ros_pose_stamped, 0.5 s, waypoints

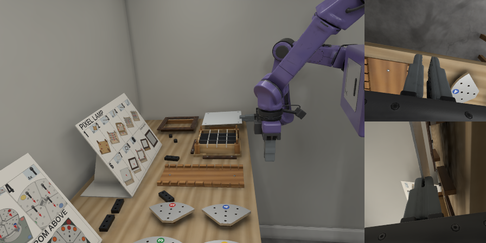R 546 -308 52, 99 16 -1, -1 0 -100, 2. L 382 259 130, 0 0 -100, -17 99 0, 12. Base. Camera 348 1060 531, 34 -88 -33, -94 -33 -8
right_pose: {position: {x: 0.5461, y: -0.3080, z: 0.0515}, orientation: {x: -0.542, y: 0.461, z: -0.455, w: 0.536}}
right_gripper: {position: 0.0025}
left_pose: {position: {x: 0.3822, y: 0.2593, z: 0.1302}, orientation: {x: -0.084, y: 0.996, z: 0.000, w: 0.001}}
left_gripper: {position: 0.0119}
base: {forward: 0.0000, left: 0.0000, turn_left: 0.000}

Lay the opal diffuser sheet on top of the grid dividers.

right_pose: {position: {x: 0.5355, y: -0.2138, z: 0.0977}, orientation: {x: -0.541, y: 0.461, z: -0.454, w: 0.538}}
right_gripper: {position: 0.0001}
left_pose: {position: {x: 0.3813, y: 0.2592, z: 0.1303}, orientation: {x: -0.084, y: 0.996, z: -0.001, w: -0.003}}
base: {forward: 0.0002, left: 0.0000, turn_left: 0.000}
